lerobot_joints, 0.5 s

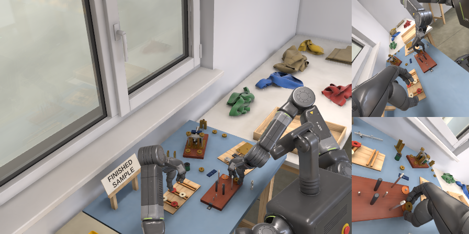R joints 137 22 -112 130 78 -82 122, 420 -61 34, 0 0 -100, 96 -27 0, 24, tips 15 27 124, 23 66 125, 6 65 124, -9 41 58, -22 41 53. L joints 107 60 -57 97 119 -95 -27, 451 255 191, 0 0 -100, -25 97 0, 39, tips 15 -20 125, 24 -74 125, 7 -74 126, -10 -40 66, -22 -39 59. Torso joints 159. Base. Camera -361 931 1167, 64 -54 -54, -67 -75 -4
{"right_j1.pos": 137.2, "right_j2.pos": 21.6, "right_j3.pos": -112.2, "right_j4.pos": 129.5, "right_j5.pos": 78.1, "right_j6.pos": -81.9, "right_j7.pos": 122.3, "right_grip.pos": 25, "right_thumb_x.pos": 15.5, "right_thumb_y.pos": 26.6, "right_thumb_z.pos": 123.8, "right_index_x.pos": 23.3, "right_index_y.pos": 65.7, "right_index_z.pos": 124.6, "right_middle_x.pos": 6.0, "right_middle_y.pos": 64.8, "right_middle_z.pos": 124.4, "right_ring_x.pos": -9.4, "right_ring_y.pos": 41.0, "right_ring_z.pos": 57.8, "right_little_x.pos": -21.6, "right_little_y.pos": 41.0, "right_little_z.pos": 52.5, "left_j1.pos": 106.7, "left_j2.pos": 60.2, "left_j3.pos": -56.9, "left_j4.pos": 97.1, "left_j5.pos": 118.8, "left_j6.pos": -94.9, "left_j7.pos": -27.2, "left_grip.pos": 41, "left_thumb_x.pos": 15.1, "left_thumb_y.pos": -19.9, "left_thumb_z.pos": 124.9, "left_index_x.pos": 23.8, "left_index_y.pos": -73.7, "left_index_z.pos": 125.5, "left_middle_x.pos": 6.6, "left_middle_y.pos": -74.2, "left_middle_z.pos": 125.6, "left_ring_x.pos": -9.8, "left_ring_y.pos": -40.2, "left_ring_z.pos": 65.7, "left_little_x.pos": -21.6, "left_little_y.pos": -39.1, "left_little_z.pos": 59.3, "t1.pos": 159.2, "forward.pos": 0.0, "left.pos": 0.0, "turn_left.pos": 0.0}

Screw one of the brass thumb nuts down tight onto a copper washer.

{"right_j1.pos": 135.7, "right_j2.pos": 41.3, "right_j3.pos": -116.4, "right_j4.pos": 131.0, "right_j5.pos": 76.5, "right_j6.pos": -46.7, "right_j7.pos": 56.8, "right_grip.pos": 24, "right_thumb_x.pos": 15.5, "right_thumb_y.pos": 27.3, "right_thumb_z.pos": 123.4, "right_index_x.pos": 23.4, "right_index_y.pos": 64.7, "right_index_z.pos": 124.6, "right_middle_x.pos": 6.0, "right_middle_y.pos": 65.8, "right_middle_z.pos": 124.4, "right_ring_x.pos": -9.5, "right_ring_y.pos": 41.0, "right_ring_z.pos": 57.8, "right_little_x.pos": -21.4, "right_little_y.pos": 41.0, "right_little_z.pos": 52.6, "left_j1.pos": 106.5, "left_j2.pos": 60.4, "left_j3.pos": -56.9, "left_j4.pos": 97.1, "left_j5.pos": 118.8, "left_j6.pos": -94.9, "left_j7.pos": -27.5, "left_grip.pos": 41, "left_thumb_x.pos": 14.9, "left_thumb_y.pos": -19.9, "left_thumb_z.pos": 125.0, "left_index_x.pos": 23.8, "left_index_y.pos": -73.8, "left_index_z.pos": 125.5, "left_middle_x.pos": 6.6, "left_middle_y.pos": -74.3, "left_middle_z.pos": 125.6, "left_ring_x.pos": -9.8, "left_ring_y.pos": -40.1, "left_ring_z.pos": 65.2, "left_little_x.pos": -21.5, "left_little_y.pos": -39.3, "left_little_z.pos": 59.5, "t1.pos": 159.9, "forward.pos": -0.1, "left.pos": 0.0, "turn_left.pos": 0.0}
